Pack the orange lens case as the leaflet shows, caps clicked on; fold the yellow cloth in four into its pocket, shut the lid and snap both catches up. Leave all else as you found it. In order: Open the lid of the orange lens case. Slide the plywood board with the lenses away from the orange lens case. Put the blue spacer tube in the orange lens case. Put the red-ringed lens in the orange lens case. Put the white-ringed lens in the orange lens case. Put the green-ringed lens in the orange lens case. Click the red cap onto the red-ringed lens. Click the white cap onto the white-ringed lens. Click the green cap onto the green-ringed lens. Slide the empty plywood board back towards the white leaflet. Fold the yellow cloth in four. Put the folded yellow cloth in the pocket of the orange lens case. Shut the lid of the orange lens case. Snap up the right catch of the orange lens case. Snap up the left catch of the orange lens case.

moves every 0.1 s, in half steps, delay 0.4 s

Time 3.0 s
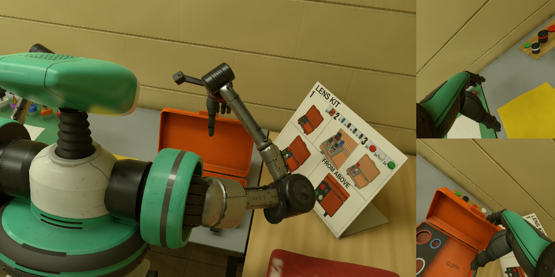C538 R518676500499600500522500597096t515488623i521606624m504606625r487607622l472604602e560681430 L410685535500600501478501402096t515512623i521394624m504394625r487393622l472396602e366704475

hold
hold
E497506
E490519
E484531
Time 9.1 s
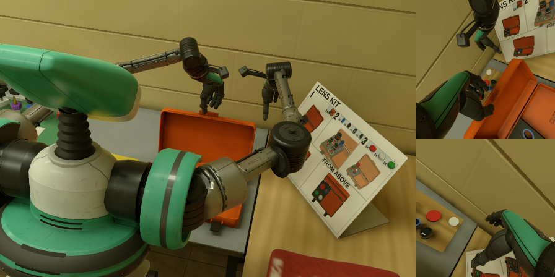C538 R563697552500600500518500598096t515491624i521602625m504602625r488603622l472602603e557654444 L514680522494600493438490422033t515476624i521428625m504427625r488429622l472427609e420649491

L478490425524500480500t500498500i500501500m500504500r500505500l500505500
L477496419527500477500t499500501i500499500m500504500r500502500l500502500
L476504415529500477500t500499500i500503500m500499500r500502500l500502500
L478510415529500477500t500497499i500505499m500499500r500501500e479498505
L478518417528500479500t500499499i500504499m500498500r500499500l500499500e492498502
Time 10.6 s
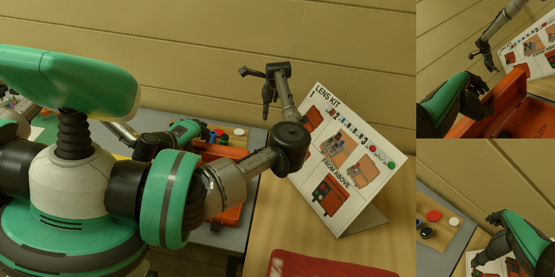C538 R563697552500600500518500598096t515491624i521602625m504602625r488603622l472602603e557655444 L508688483537579548451561438037t515479624i521428625m504427625r488427622l472425609e410648495

L495552472500500500500t500511500i500489500m500489500r500489500l500489500e513566495
L497526486t500518500i500484500m500484500r500484500l500489499e505534497
Lt500523499i500483500m500483500r500483500l501489497
Lt500525496i500483499m500482500r500486499l500488495
Lt500521494i500487499m500486500r500487499l500489495
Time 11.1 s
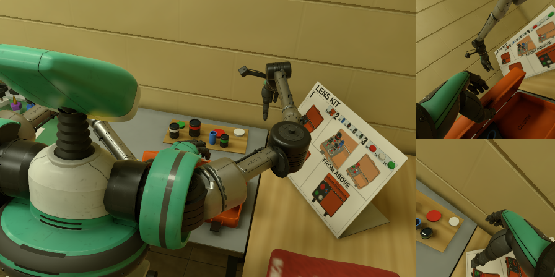C538 R563697552500600500518500598096t515491624i521602625m504602625r488603622l472602603e557654444 L507700474540577550453564440055t515488625i521418626m504418625r488418622l472415609e417659493

Lt500513494r500491500l499491495
Lt500506497
Lt499500499
Lt499496502
Lt500493503
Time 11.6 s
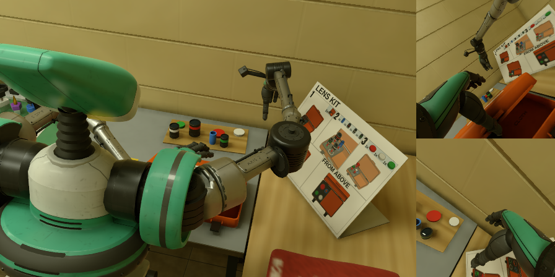C538 R563697552500600500518500598096t515491624i521602625m504602625r488603622l472602603e557654444 L507701474540577550453564440096t516522619i521395624m504394626r487395621l472398603e417660493

R500502500 L500502498500502500500t498491504
R497522505 L500514492502510500500t500490504e490516502
R493550512 L501528485503518497500t501490503e479532505
R489574521 L500536484503524497500t503491503e475528506
R487584524500498498500 L500536482503524495500t501492502
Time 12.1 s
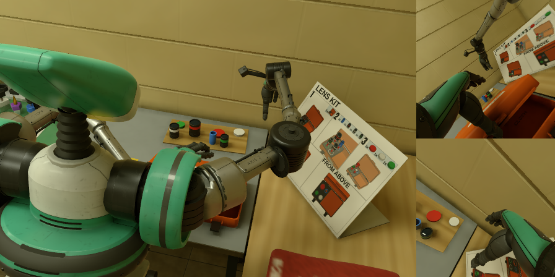C538 R563696552500600500518500598096t515491624i521602625m504602625r488603622l472602603e557654444 L507701474540577550453564440096t516521619i521396625m504394625r487393622l473398604e417660493

R487588524 L498534484503524495500t500493502e475516506
R487588522500498500500 L498532484503524495500t498494501e468526505
R488584519 L500526490501516498500t498497500e472532503
R490578517 L501520494t498499500e483532498
R495566512 L500512498500502500500t498500499e493520498
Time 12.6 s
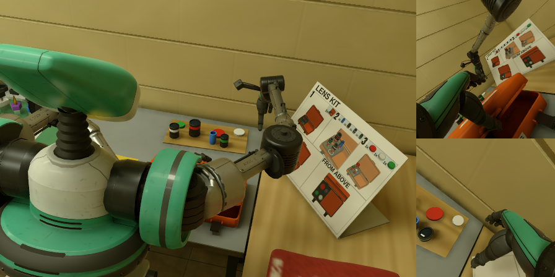C538 R561713556500600499517501599096t515491624i521602625m504602625r488603622l472602603e554660447 L508708470549574545445567450096t518510623i521396625m504394625r487393622l473398604e412665494

R499554502 Lt498500500
R500532500 Lt497499500
R500510500502498500500
hold
Lt498499500
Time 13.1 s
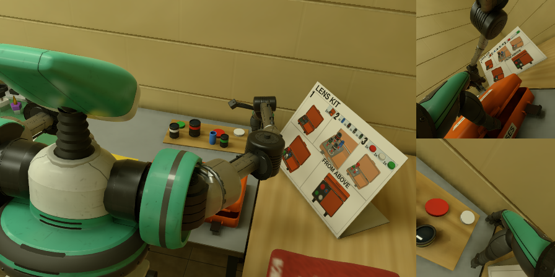C538 R559733560500600499517501599096t515491624i521602625m504602625r488603622l472602603e546669454 L508713467554573541441568456096t517508623i521396625m504394625r487393622l473398604e407672494

L500500500
hold
R500502500 Lt498499500
R500502500
R500502500
R500502500
Lt497499500
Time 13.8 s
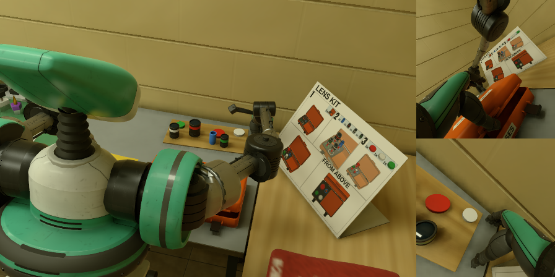C538 R559736560500600500516500599096t515491624i521602625m504602625r488603622l472602603e545671454 L508713467554573541441568456096t516509623i521396625m504394625r487393622l472398604e407672494

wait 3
Lt498499500
R498500500
R500502500
R500504500
hold
hold
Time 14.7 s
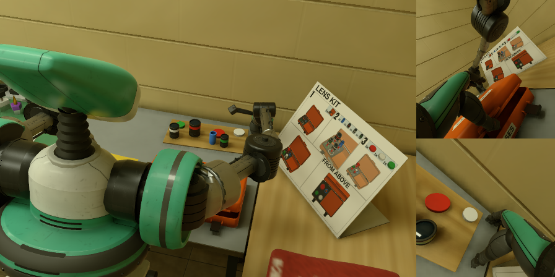C538 R559736560500600500516500599096t515491624i521602625m504602625r488603622l472602603e545671454 L508713467554573541441568456096t515509623i521396625m504394625r487393622l472398603e407672494

Lt499499500
hold
Rm500501500
R500502498
hold
R500502500
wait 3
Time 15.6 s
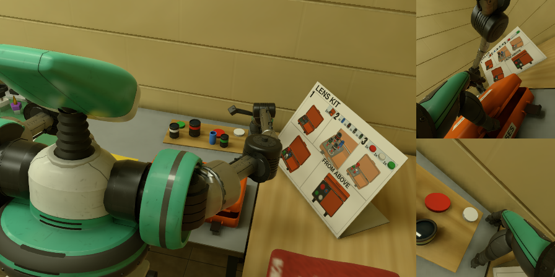C538 R559737560500600500516500599096t515491624i521602625m504602625r488603622l472602603e545671454 L508713467555573541441568456096t515508623i521396625m504394625r487393622l472397603e407672494

R496502499
R488502501
R478502501m501500501
R469502501
R461502501498500500500m502499501 Lt500499500
R445502501498502500500
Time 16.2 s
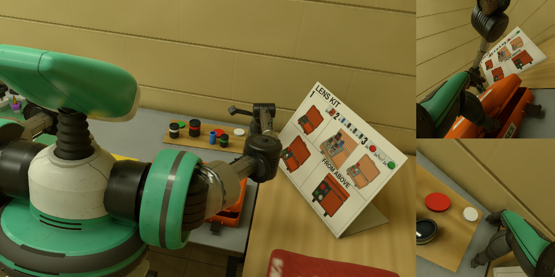C538 R559737560500600500516499599096t515491624i521602625m503603625r488603622l472602603e545672454 L508713467555573541441568456096t515508623i521396625m504394625r487393622l472397603e407672494

R425502504
R417502504i503499501m502498500
R415502504498500500500
R416502502t502500500i503498501m501497500
R416502502498500500500
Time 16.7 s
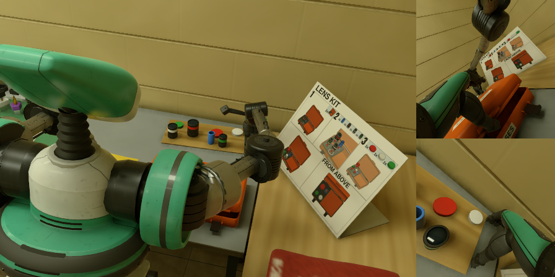C538 R551737561501600501517499598096t515491624i519603625m504604625r488603622l472602603e546671454 L508713467554573541441568456096t515508622i521396625m504394625r487393622l472397603e407672494

R417502503499500502500t503500500
R415502504
R415502504498502500500t504500501i502498501
R415502504
R417502503i502498501m500500501
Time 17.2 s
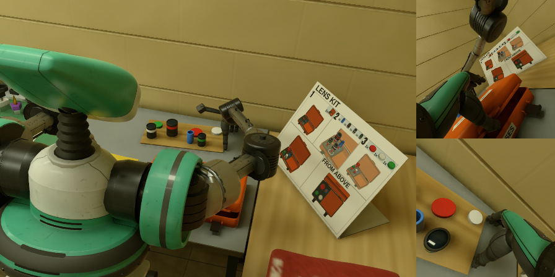C538 R532737561501600500519499598096t513491624i521603625m505602625r488603622l472602603e544671455 L508713467554573541441568456096t516508622i521396625m504394625r487393622l472397603e407672494

R417502503499500502500t505500500
R414502502
R414502502499502502500t505501501
R416502502t505501501i500499501m501499500
R417502503
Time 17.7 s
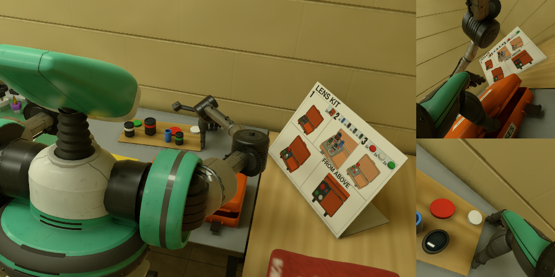C538 R510737562501600500520500598096t514491624i522602625m504602626r488603622l472602603e536672461 L508713467554573541441568456096t516508622i521396625m504394625r487393622l472397603e407672494

R415502504500500500500
R417502503500502500500
R424502502t503503501i500501500
R439502502500502500500t501509503i500498501m499499500
R461502501t501516503i500495501m499497500
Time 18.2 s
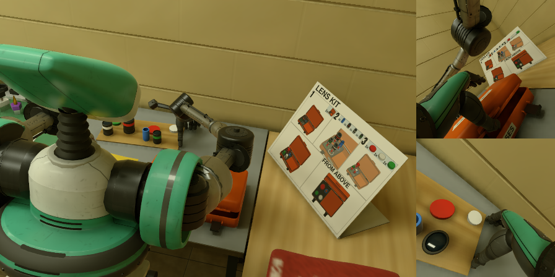C538 R490737563500600499522501598096t515490624i521601626m504602626r488603622l472602603e525673466 L508713467554573541441568456096t516508622i521396625m504394625r487393622l472397603e407672494

Rt503516503i501492502m500496500
Rt504511503i501496501m500497500
Rt504504502i502501500m500499500
Rt504497500i502504499m500502500
Rt504497500
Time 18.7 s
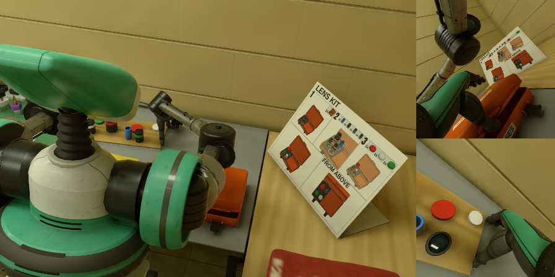C538 R477736563500600499523501597088t511496625i519598626m504600626r488603622l472602603e517674469 L508713467555573541441568456096t516508622i521396625m504394625r487393622l472397603e407672494

Rt504496500i502504499m500502500
Rt504496500i502505499
Rt504496500m500501500
Rt504496500
Rt503497499i502503499
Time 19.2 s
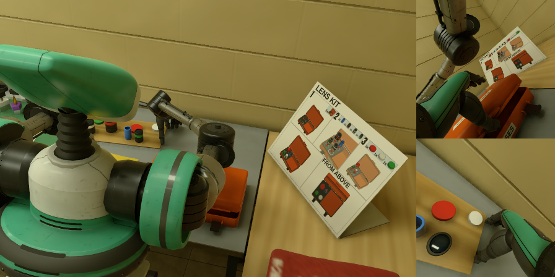C538 R477736563500600499523501597084t511499626i519596627m504600626r488603622l472602603e517674469 L508713467555573541441568456096t516508622i521396625m504394625r487393622l472397603e407672494

Rt503499500i502502500
hold
Rt502501501
Ri502501500
Rt502500500i502501500
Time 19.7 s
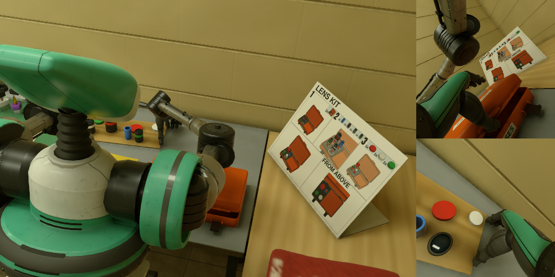C538 R476736563500600499524501597091t513494624i519599626m504601626r488603622l472602603e517674469 L508713467555573541441568456096t516508622i521396625m504394625r487393622l472397603e407672494

hold
Rt502499500i502502500
Rm500501500
hold
hold
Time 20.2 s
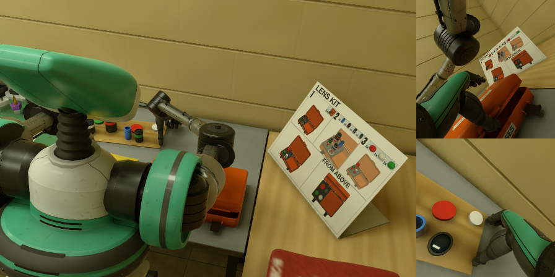C538 R476736563500600499524501597091t513494625i519600626m504601626r488603622l472602603e517674469 L508713467555573541441568456096t516508622i521396625m504394625r487393622l472397603e407672494

Rt502502501i502501500
Rt502503501m500499500
Rt502504501i502500500
Rt502505501
Rt502504501
Rt502502501i502500500
Rt502501501i502501500
Rt502500500
Rt502499500m500501500
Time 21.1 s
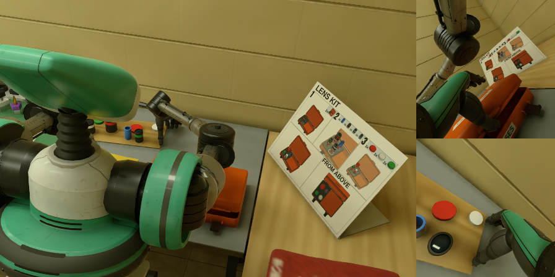C538 R476736563500600499524501597091t513494625i519600626m504601626r488603622l472602603e517674469 L508713467555573541441568456096t516508622i521396625m504394625r487393622l472397603e407672494

Ri502501500
hold
hold
Rt502502501i502500500m500499500
Rt502503501
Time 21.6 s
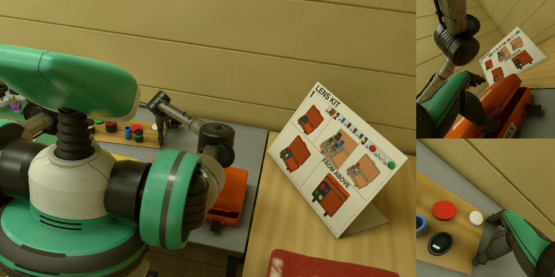C538 R476736563500600499524501597092t513494625i519600626m504602626r488603622l472602603e517674469 L508713467555573541441568456096t516508622i521396625m504394625r487393622l472397603e407672494

hold
Rt502501501
Rt502500500i502501500
Rm500501500
Rt502499500
Ri502501500
Rt502501501
hold
Ri502500500m500499500
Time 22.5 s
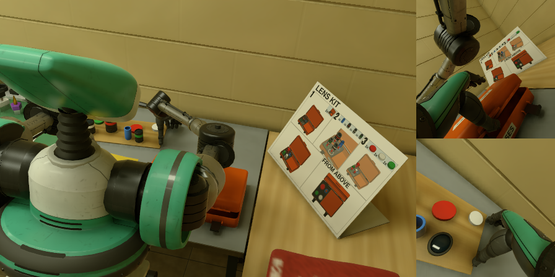C538 R476736563500600499524501597092t513494625i519600626m504601626r488603622l472602603e517674469 L508713467555573541441568456096t516508622i521396625m504394625r487393622l472397603e407672494

Rt502504501i502499500
hold
Rt502502501i502500500
Rt502501500
R501498498t502500500i502501500m500501500
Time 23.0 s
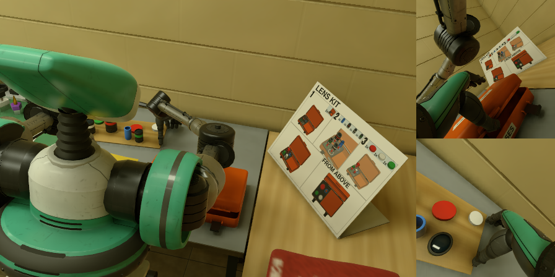C538 R476736563500600499524501597091t513494625i519600626m504601626r488603622l472602603e517674469 L508713467555573541441568456096t516508622i521396625m504394625r487393622l472397603e407672494

R523474492
R550452484t501499500
R578448475t500496499i500502499e582472472
R595458467i500501500e588474463 Lt499500500
R603464465i500501500e586480455
